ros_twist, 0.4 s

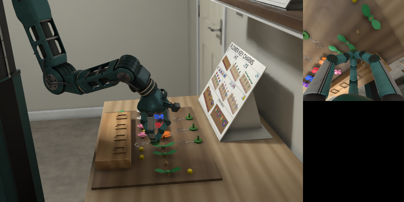R 484 -60 89, 1 0 -100, -87 -50 -1, 3, tips 0 -9 152, 8 5 152, -9 5 153. Base. Camera 707 -1031 592, -21 91 -36, 98 21 -5

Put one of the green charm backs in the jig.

twist: {linear: {x: -0.195, y: -0.041, z: -0.011}, angular: {x: 0.00, y: 0.00, z: 0.01}}
gripper: {position: 0.000}
thumb: {thumb_x: 0.000, thumb_y: 0.000, thumb_z: 0.000}
index: {index_x: 0.000, index_y: 0.000, index_z: 0.000}
middle: {middle_x: 0.000, middle_y: 0.000, middle_z: 0.000}
cmd_vel: {linear: {x: 0.000, y: 0.000}, angular: {z: 0.000}}
